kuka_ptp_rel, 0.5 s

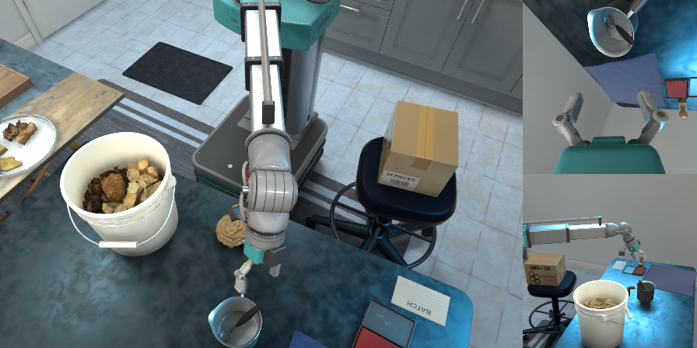R joints -32 171 171 -9 -64 -33, 834 458 231, 44 12 -89, -83 42 -36, 70. Torso joints 616. Camera 1064 592 925, -52 -29 -80, -50 87 1

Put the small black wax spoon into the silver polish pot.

END
